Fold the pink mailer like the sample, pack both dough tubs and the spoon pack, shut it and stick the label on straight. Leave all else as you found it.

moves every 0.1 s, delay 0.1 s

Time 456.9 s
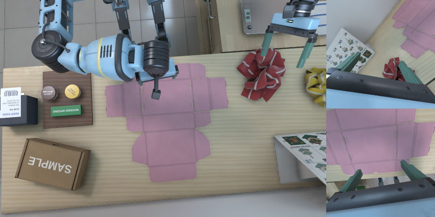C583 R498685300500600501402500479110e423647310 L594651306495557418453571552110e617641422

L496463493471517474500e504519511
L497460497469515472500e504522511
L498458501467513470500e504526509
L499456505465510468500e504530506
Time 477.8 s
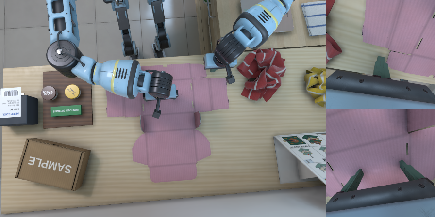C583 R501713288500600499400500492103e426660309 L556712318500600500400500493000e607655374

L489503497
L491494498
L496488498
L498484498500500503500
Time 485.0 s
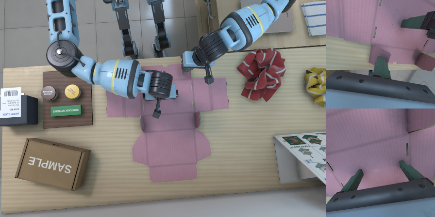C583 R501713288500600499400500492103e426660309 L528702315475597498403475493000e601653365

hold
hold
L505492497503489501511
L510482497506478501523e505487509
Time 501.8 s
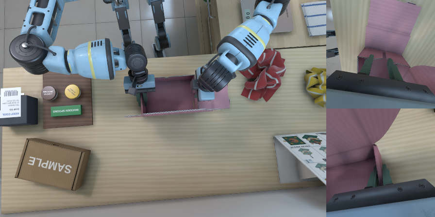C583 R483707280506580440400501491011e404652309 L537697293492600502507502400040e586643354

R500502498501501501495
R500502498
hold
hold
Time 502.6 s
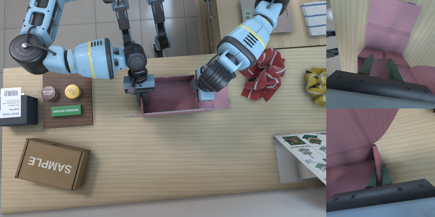C583 R483708280506578438400501492010e404652309 L537697293492600502507502400040e586643354

R500517498
R500519498
R500520498
R500521498501500501500
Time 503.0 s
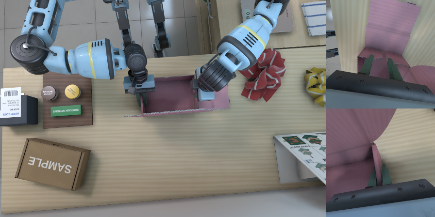C583 R483709280506579438400501492009e404653309 L537697293492600501507502400039e586643354

R500521497
R501520497
hold
hold
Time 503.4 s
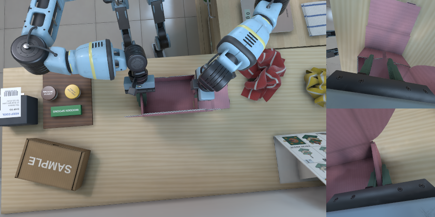C583 R483710280505580440400500492009e404654309 L537697293492600501507502400040e586643354

R500521496498502503510
R499524496498504506504
R499523496498504506500
R500523496497503504497
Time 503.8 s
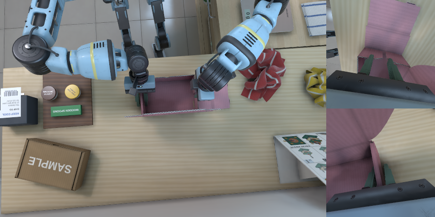C583 R482710280502580441400498493015e405654309 L537697293492600501507502400040e586643354

hold
R500522495496503503497
R501522495496503503500
hold
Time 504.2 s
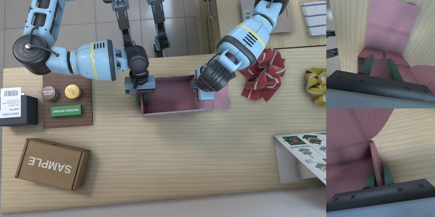C583 R482710280502581442400498494015e405654309 L537697293492600501507502400040e586643354

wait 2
R501514495495502502500
R501507495495501501500
R502499495495499499500
R502494495496499499497
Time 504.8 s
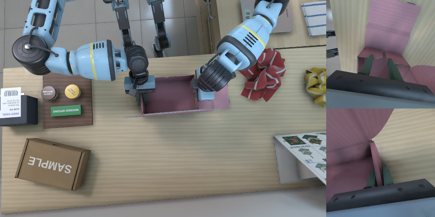C583 R483710280503581441400499493014e404653309 L537697293492600501507502400040e586643354

R501495496496500499500
R501498497497500500497
hold
R501500498
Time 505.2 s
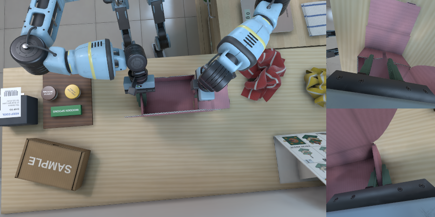C583 R483708280505579439400500492009e404653309 L537697293492600502507502400040e586643354

hold
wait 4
R501503498
R501506498
R501509498
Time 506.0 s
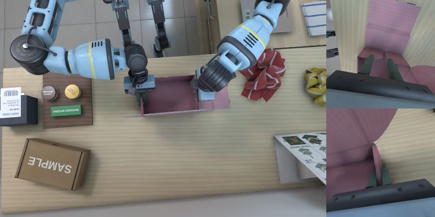C583 R483708280505579439400500492009e404653309 L537697293492600502507502400040e586643354

R501512498
R501516498
R500518499
R500520499
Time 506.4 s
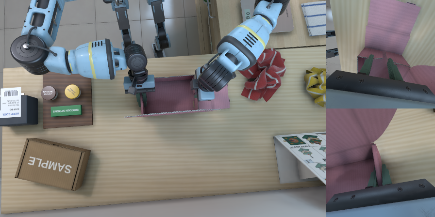C583 R483709279505578438400500492009e404653309 L537697293492600501507502400040e586643354

R501521499
hold
R501520498
hold
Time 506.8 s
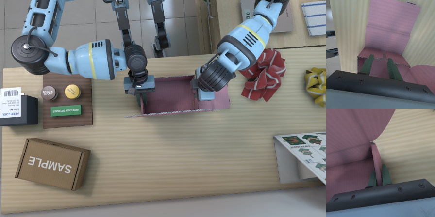C583 R483709280505579439400500492009e404654309 L537697293492600501507502400040e586643354

hold
R501521498499500500496
R501523498499500500509
R501524498
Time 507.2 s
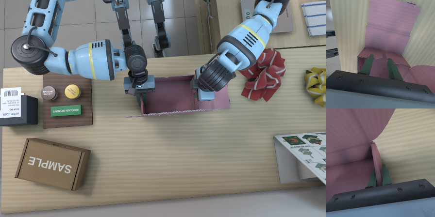C583 R483710280505579439400501492009e404654309 L537697293492600501507502400040e586643354

hold
hold
hold
hold
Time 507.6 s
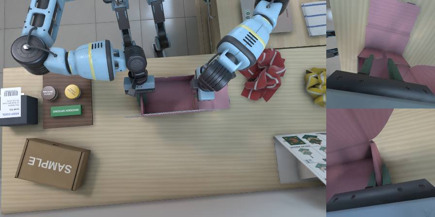C583 R483710280506581441400501492010e404654309 L537697293492600501507502400040e586643354

R501515496497500501490
R500509496
R501507496
hold
hold
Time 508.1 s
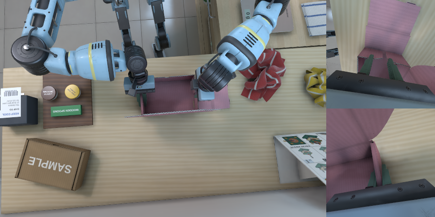C583 R483710280505581441400501492009e404654309 L537697293492600501507502400040e586643354

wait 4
R501511496
R501515496
R501519496
R501522496
R501523496
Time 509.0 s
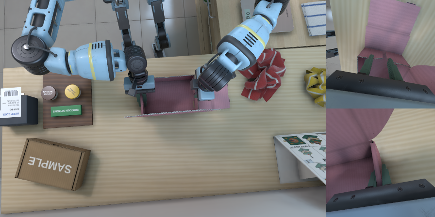C583 R483710280505581441400501492009e404654309 L537697293492600501507502400040e586643354

hold
hold
R501523496496500500506
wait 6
R501516496496500501507 L502514498
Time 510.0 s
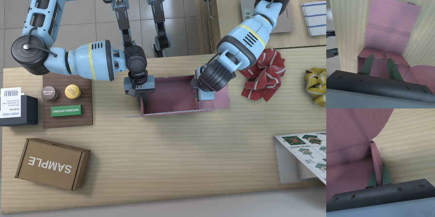C583 R483710280505581441400501492009e404655309 L537697293492600501507502400040e586643354

R501509496496500501510 L502511498
R501502496496500501505 L502509498
R501496496 L502507499
R501496497 L502506499
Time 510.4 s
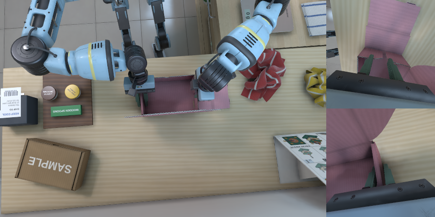C583 R483709280505580441400500492014e404654309 L537697293492600502507502400040e586643354

hold
hold
hold
hold
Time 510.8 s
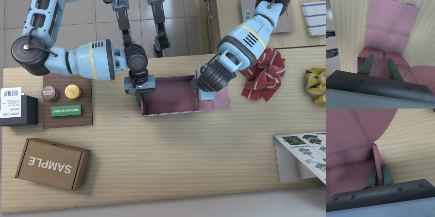C583 R483708279505579439400500492014e404653309 L537697293493600501507502400040e586643354

hold
hold
R499502500
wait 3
L501508499505499500500
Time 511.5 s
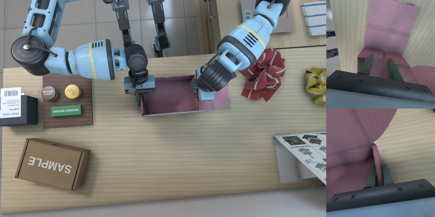C583 R483708279505579439400500492014e404653309 L537697293493600501507502400040e586643354

L501510500510499500497
L500511500512499500500
L500512500512499500497
L500512500508500500500
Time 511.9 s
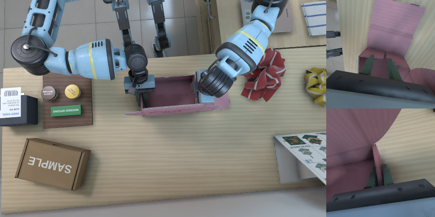C583 R483708280505579439400500492014e404653309 L537697293491599514508515401035e581645350

hold
hold
L501511500502500500500
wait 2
R500501499500500500497
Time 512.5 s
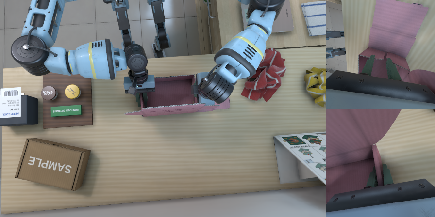C583 R483708280505579439400500492014e404653309 L537697293491598518508518402034e581645349

hold
R500501499500500500497
hold
hold
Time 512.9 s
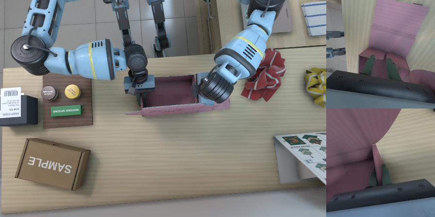C583 R483708280505579439400500492009e404653309 L537697293491598518508518402034e581645349

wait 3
R501504499500499500500
R501506498
R501509498
R500512498
R500514498
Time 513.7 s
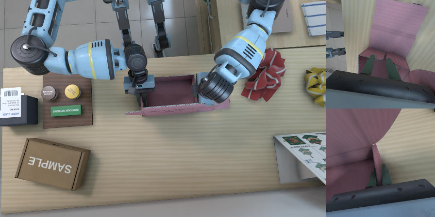C583 R483709280505579439400500491009e404654309 L537697293491598517508518402034e581645349

R500517498
R501518498
R501520498
hold
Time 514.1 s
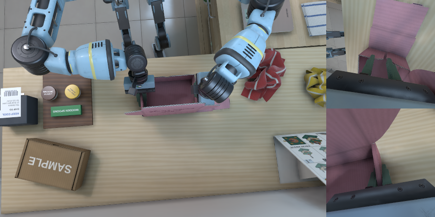C583 R483710280505579439400500492009e404654309 L537697293491598517508518402034e581645349

hold
hold
R500520497498501502500
R500522497497502503500
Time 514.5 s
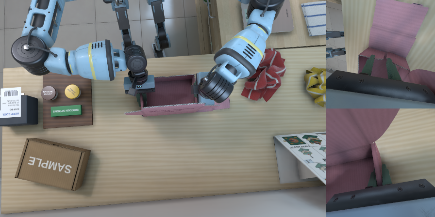C583 R483710280505580440400500492009e404654309 L537697293491598517508518402034e581645349

R500524497497502504500
R500526497497503504500
R500526497497503504496
R500525497497503504497
hold
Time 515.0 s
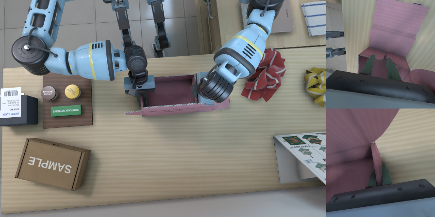C583 R483710280505581441400500492009e404655309 L537697293491598517508518402034e581645349

R500525496
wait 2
R500515496496501502500e506502499
R501506497496500500505
R501500497
R501497497496500500500
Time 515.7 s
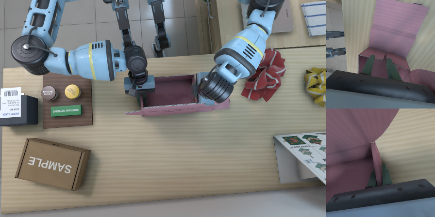C583 R483710280505581441400500491014e403654309 L537697293491598518508518402034e581645349

R501498497
R500500497
R500506498
R500510498
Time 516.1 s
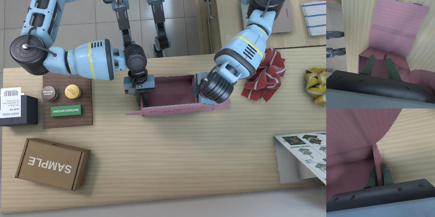C583 R483709280506579439400501491014e403653309 L537697293491598518508518402034e581645349

R500511498
hold
hold
R500509498499500501496
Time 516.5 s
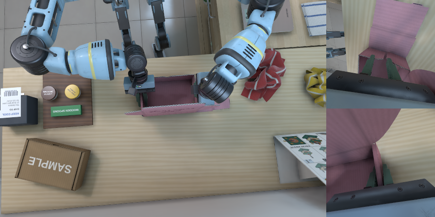C583 R483709280506579440400501491014e403653309 L537697293491598517508518402034e581645349

hold
R500509498499500501497
hold
R500509498499500500497
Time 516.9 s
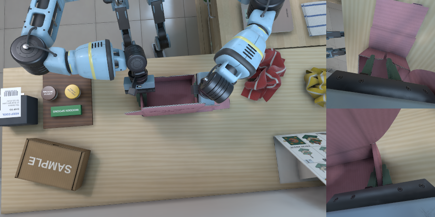C583 R483709280506580440400501491010e403653309 L537697293491598517508518402034e581645349

hold
hold
R501505498499499500503
R501502498
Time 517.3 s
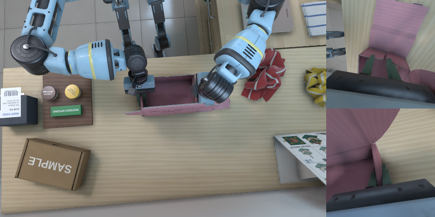C583 R483709280505580440400500492009e404653309 L537697293491598517508518402034e581645349

R501501498
R500500498
hold
R500501498
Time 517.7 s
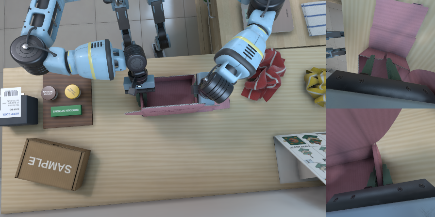C583 R483709280506579440400501491012e403653309 L537697293491598518508518402034e581645349

hold
R500502498499500501488
hold
hold
hold
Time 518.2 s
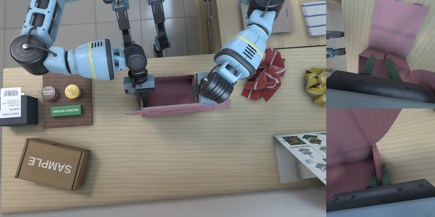C583 R483709280505579439400500491009e404653309 L537697293491598518508518402034e581645349

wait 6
R501502498500500500510
R501502498500500500505
hold
hold
R500502498500500500496
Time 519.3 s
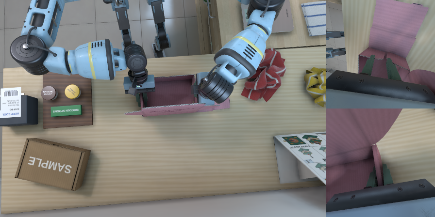C583 R483709280506579439400500491014e404653309 L537697293491598518508518402034e581645349

hold
hold
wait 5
R500502498499500500504
hold
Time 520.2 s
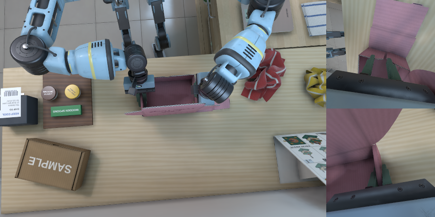C583 R483709280506579439400500491014e403653309 L537697293491598518508518402034e581645349

R500502499500500500497
hold
hold
hold
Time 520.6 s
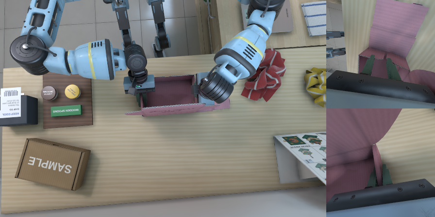C583 R483709280506579439400500491011e403653309 L537697293491598518508518402034e581645349

R500503499
R500506499
R500509499
R500512499
R500514499
R500516498
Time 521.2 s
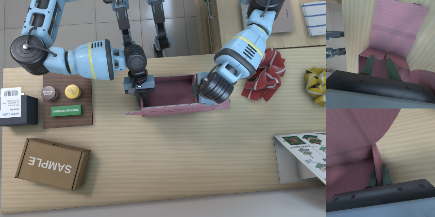C583 R483709280506579439400501491011e403654309 L537697293491598518508518402034e581645349

R500518498
R500520498
R500520498
R500520497
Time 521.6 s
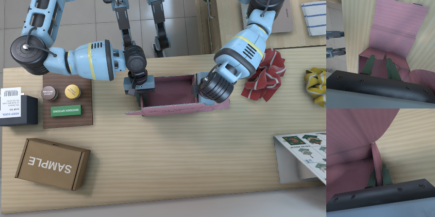C583 R483710280506580441400501491011e403654309 L537697293491598517508518402034e581645349

hold
hold
hold
hold
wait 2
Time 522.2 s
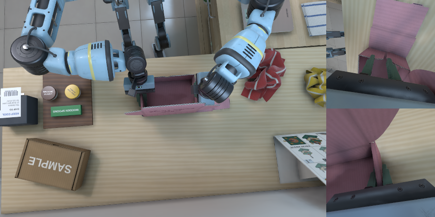C583 R483710280506581442400502491011e403654309 L537697293491598517508518402034e581645349

R500511496
R500505496
R500501496
R500498496495500501489
R500499497
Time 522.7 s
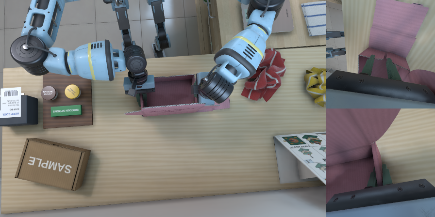C583 R483709280506581441400500491009e403654309 L537697293491598518508518402034e581645349

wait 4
R501501497
R500505497497501501500
R500511497496503503500
R499517497496504504500
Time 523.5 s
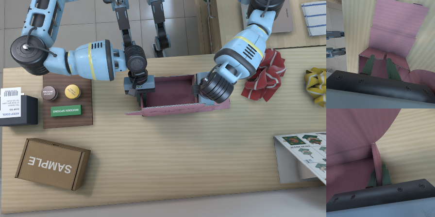C583 R483709280505581441400500491009e404654309 L537697293491598518508518402034e581645349

R498521497496504505500
R498523497497504506500
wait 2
R498523497497504505505
hold
